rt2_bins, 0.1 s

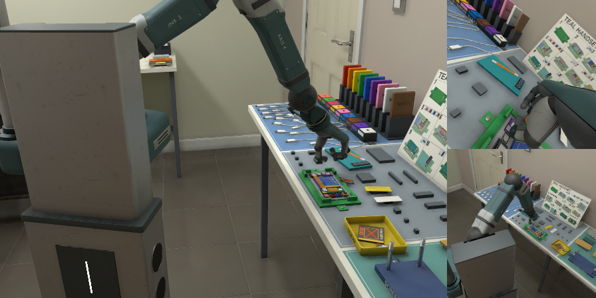R 353 -497 45, 3 6 -100, 42 -91 -4, 8, tips 18 30 107, 18 64 108, 6 43 74. Base. Camera -829 -454 573, 90 21 -38, 21 -98 -3

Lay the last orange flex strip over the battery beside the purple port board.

0 142 120 128 127 128 131 233 128 128 128 128 128 128 128 128 128 128 128 128
